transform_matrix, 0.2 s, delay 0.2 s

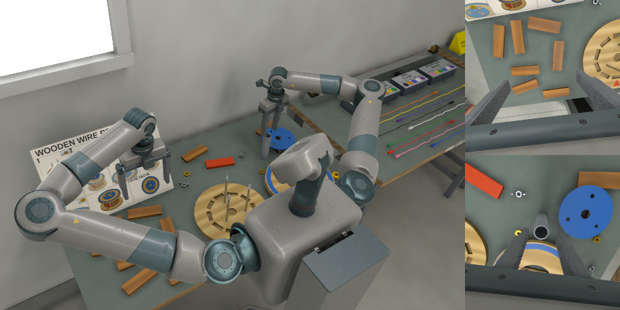R 602 -352 1015, 0 0 -100, 13 -99 0, 53. L 448 269 1145, 0 0 -100, 0 -100 0, 128. Base. Camera -363 559 2115, 57 -43 -69, -54 -84 8
right matrix: 0.992 0.126 -0.004 0.602 0.126 -0.992 0.002 -0.352 -0.004 -0.002 -1.000 1.015; gripper: 0.053
left matrix: 1.000 0.001 -0.002 0.448 0.001 -1.000 -0.001 0.269 -0.002 0.001 -1.000 1.145; gripper: 0.128
base: 0.000 0.000 0.000

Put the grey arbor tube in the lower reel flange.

right matrix: 0.992 0.126 -0.001 0.602 0.126 -0.992 -0.003 -0.351 -0.001 0.003 -1.000 1.012
left matrix: 1.000 0.001 -0.001 0.447 0.001 -1.000 -0.001 0.269 -0.001 0.001 -1.000 1.145
